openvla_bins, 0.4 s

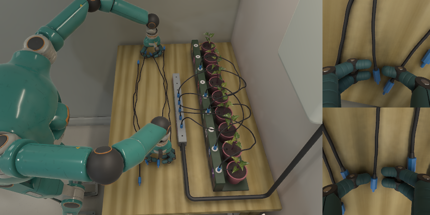R -7 219 1115, -2 65 76, 100 -5 7, 17, tips 0 -18 129, 12 16 129, -12 16 130. L -52 -281 1510, -3 59 80, -95 23 -21, 17, tips 0 18 129, 12 -16 130, -12 -17 130. Base. Camera 1009, -1 -62 -78

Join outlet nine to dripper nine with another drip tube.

126 129 128 129 122 122 23 128 132 128 128 125 128 128 125 128 128 128 128 128 128 128 22 128 124 127 128 133 127 128 132 129 128 128 128
